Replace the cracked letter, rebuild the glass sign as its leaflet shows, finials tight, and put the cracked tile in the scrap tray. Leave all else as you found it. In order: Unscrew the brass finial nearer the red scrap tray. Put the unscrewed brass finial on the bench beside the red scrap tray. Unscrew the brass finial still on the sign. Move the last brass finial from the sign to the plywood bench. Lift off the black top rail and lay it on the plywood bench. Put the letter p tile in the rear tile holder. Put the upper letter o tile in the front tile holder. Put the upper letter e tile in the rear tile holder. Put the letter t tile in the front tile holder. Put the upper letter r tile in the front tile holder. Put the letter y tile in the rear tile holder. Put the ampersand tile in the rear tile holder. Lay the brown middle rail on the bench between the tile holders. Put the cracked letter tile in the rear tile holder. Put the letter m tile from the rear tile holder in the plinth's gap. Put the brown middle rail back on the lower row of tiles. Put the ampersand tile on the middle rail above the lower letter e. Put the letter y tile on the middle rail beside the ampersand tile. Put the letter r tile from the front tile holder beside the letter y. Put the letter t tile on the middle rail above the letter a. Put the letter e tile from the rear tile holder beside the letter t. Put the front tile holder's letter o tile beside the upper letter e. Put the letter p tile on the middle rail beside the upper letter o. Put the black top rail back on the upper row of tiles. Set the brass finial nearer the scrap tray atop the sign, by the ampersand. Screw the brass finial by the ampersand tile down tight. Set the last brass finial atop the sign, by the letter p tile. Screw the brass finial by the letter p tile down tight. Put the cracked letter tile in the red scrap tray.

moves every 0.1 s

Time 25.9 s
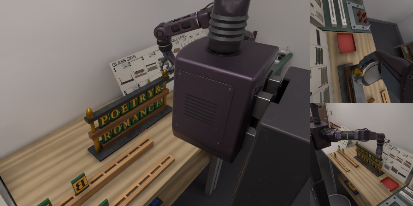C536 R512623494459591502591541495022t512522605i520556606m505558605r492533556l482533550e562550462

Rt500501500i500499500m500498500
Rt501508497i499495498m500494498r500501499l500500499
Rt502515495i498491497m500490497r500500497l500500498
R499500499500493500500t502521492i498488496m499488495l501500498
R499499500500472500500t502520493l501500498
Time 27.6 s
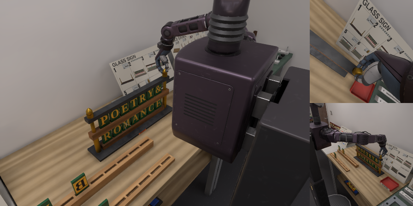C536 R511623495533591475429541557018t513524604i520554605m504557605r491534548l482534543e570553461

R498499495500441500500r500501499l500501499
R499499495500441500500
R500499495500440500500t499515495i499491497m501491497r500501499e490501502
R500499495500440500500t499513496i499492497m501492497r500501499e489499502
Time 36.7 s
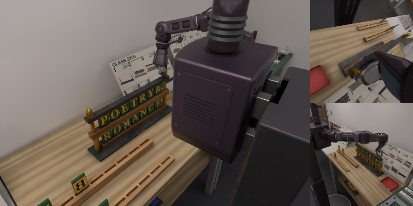C536 R511622494510591539477540412018t513524604i521553606m505556606r491535547l482535543e562555463

R503499500501441499500e492490500
R503499500501441499500e493489500
R502499501501447500500e495490500
R501499501500468500500
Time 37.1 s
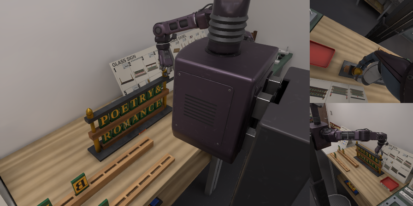C536 R512622494479591534547541422018t514524604i521553606m505556606r491535547l482535543e560551462

hold
hold
Rt501519493i497490496m499489495r500501500
Rt500509498i499495499m500495498
R499499499501500500500t500499500i500501500m500501500r500499500
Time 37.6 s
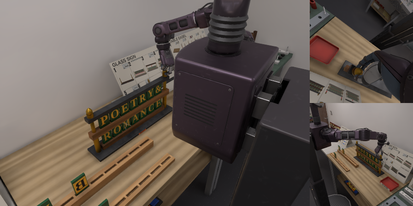C536 R512622494475592532555540427019t513524604i521554606m505557606r491536547l482535543e559550462

Rt500497500i501502500m501503500r500499500
Rt500495500i500504500m500505500
Rt500491500i500510499m500508500r500500501l500499502
Rt500493500i499510499m500505500r500499505l500499504
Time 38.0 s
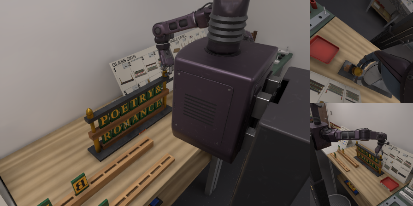C536 R512622494475591532555541427032t513517604i521561606m505563606r491535548l482534544e559550462

Rt500496500i499506499r500499504
R500500499500501500500i499501500
R499500499500517500500r500501503l500500501
R498499498501539500500i500499500l500500501
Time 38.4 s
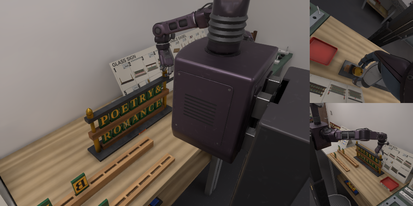C536 R512622494481591536543541419037t513515604i520565605m506564606r492534552l481533547e559551463

R497499497501553500500i500499500r500501503e501500500
R497499498500558500500r500500502l501500501
R496499499500559500500l501500501
R497500499500559500500r500499501l500500501e505500500
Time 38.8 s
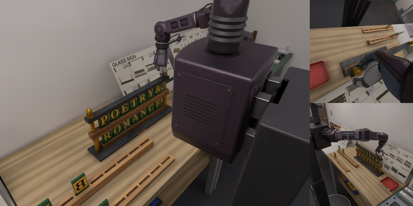C536 R511622494513591539471541414037t513515604i520564605m506564606r492535555l482533548e560551462

R497499500500559500500l500500501
R498499500500560501500l500500501e514506499
R498499501500559500500
R499499502500559500500
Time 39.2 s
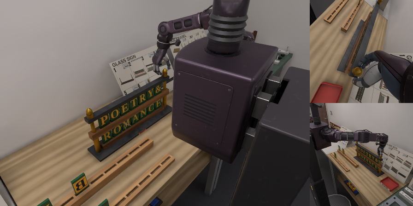C536 R511622494538591516417541463037t513515604i520564605m506564606r492534555l482533549e564552462

R499499502500559500500e513504498
R500499501500559500500
R500499502501559500500
R501499502501559500500
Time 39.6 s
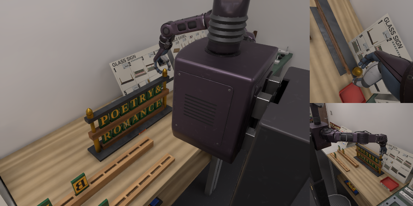C536 R511622495538591484417542537037t513515604i520564605m506564606r492534555l482533549e568553461

R501500501500559501500
R502499501500560501500
R503499500500560500500
R503499500500560499500
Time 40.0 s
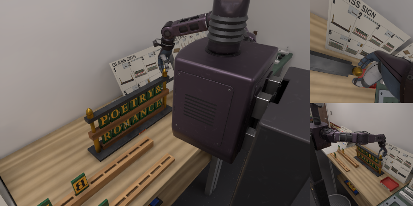C536 R512622495513591461471541586037t513515604i520564605m506564606r492534555l482533549e571553461

R503500499500559500500
R502500499501560500500
R503500498500560500500e493495501
R503499497500559500500
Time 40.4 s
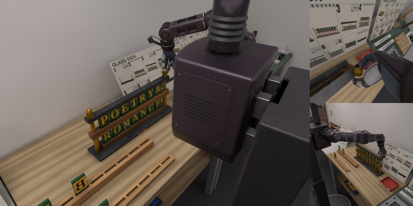C536 R512622495479591464545542579037t513515604i520564605m506564606r492534555l482533549e569552461

R502499497500559499500e488496502
R501499496500559499500
R501499496500558500500e488498502
R501500495500558500500e488494501
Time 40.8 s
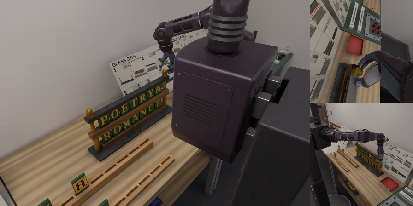C536 R512622495460591491589541520037t513515604i520564605m506564606r492534555l482533549e565551462

R501499496500542499500e489494501
R500499498500520499500
R500499499500505500500
hold
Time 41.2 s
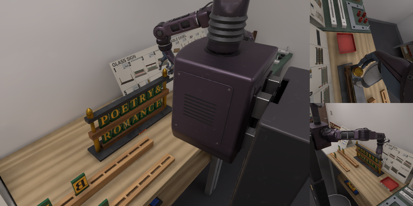C536 R512622495459591502591541494037t513515604i520564605m506564606r492534555l482533549e562549462

hold
Rt500505500i500495500m500494499l501499501
hold
Ri500495500m500494500
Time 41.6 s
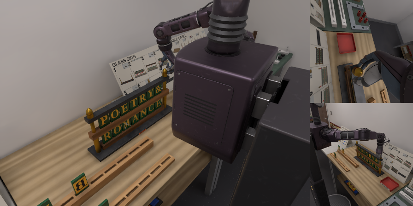C536 R512622495459591502591541495028t513519604i520560605m506559605r492534555l482533550e562549462

Rt499504500i500495500m500495500
Rt499504500i500495500m500501500
Rt500504500i500495500m500501500
Rt500504500i500497500
Rt500504500i499500500
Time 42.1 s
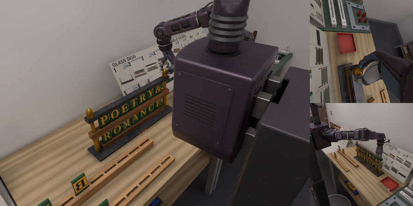C536 R512622495459591502591541495022t513523605i520555606m506559605r492534555l482532550e562549462

R499499499500493500500t500502499i499498499m500499499
R499500500500472500500t501509497i499493498m499494498r500500499l500501499
R499500501500453500500t502517494i499488497m499490497r500500497l500500498
R498499501501443500500t501518494i499488497e512500498
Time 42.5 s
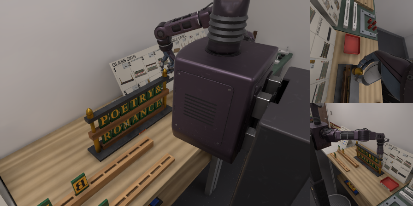C536 R512622495461591488588541526019t513525604i520555605m505558605r492534554l482533549e564550462

R497499501501441501500t501520493i498488496m500490497l501500498
R497499501500440501500t501519493m500491497r500500498l501500498
R496500500500441500500t501518494r500500498e510501498
R496500499500441500500t500516495i498490497m501492497r500500498l500500498e508504499
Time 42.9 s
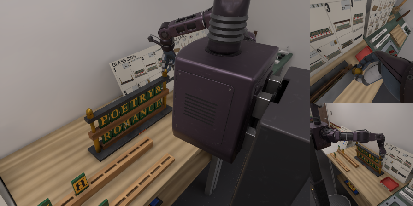C536 R512622495482591463540541582018t513525604i520554605m504557605r492534552l483533547e568550461

R496500499500441500500t501518494i498489497m501491497r500500498l500500498e508506499
R496500498500441500500t501520493i498488496r500500498
R496499497500441501500t501519493i498489496r500500498l500500498
R497499497499441501500t500514496i499491498m500493498r500501498
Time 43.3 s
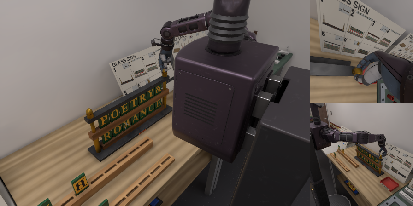C536 R511622495516591462466541585018t512525604i520554605m505558605r492534549l482533545e570552461

R497500496500441500500i499491497l500501499
R498500496500441500500t501513496m500494498l500501499
R498500495500441500500t501514496r500501499e494501501
R499499495500440500500t501516495m500493498l500501499
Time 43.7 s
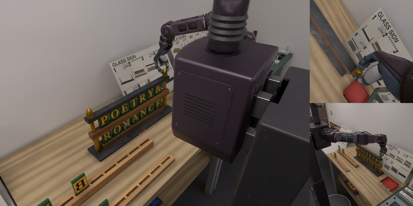C536 R511622494539591486415541532019t512524604i521554605m505557605r492535548l482534543e569554461

R500499495500440500500t501517494
R501499496499441500500t501515496m500494498r499501499
R501500496499441500500t501515495l500501500e489500501
R502500496500440500500t501515495i498491497m500493497e488498502
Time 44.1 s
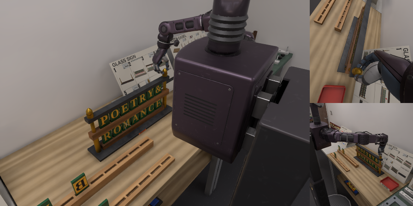C536 R511622494536591518419541458019t513524604i521554605m505557605r491536547l482535543e565555462

R502499496500440500500t501518494i498490497m500492497e490499501
R503499497500441500500t501520493i498489497m500491497e492501501
R503499498500441500500
R503499499501440500500i498488496e491494501
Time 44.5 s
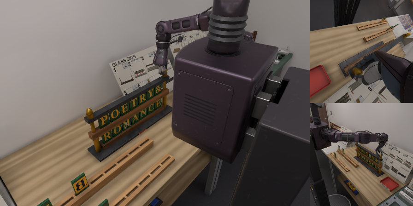C536 R512622494510591539476541412018t513525604i521554606m505557605r491536547l481535543e562555463

R503500499500440499500e491490500
R502500500500441499500e492490500
R502500500500448500500e496492500
R501499500501469500500
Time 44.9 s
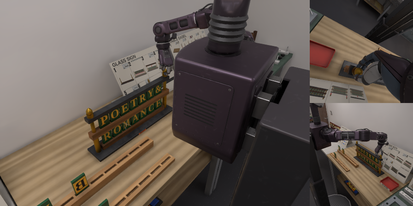C536 R512622494478591534547540421018t513525604i521554605m505557605r491536547l481535543e560551462

hold
hold
Rt500518494i497489497m500492497
R499500499500500500500t500508498i499495499m500496499
Rt500499500i500501500m500501500
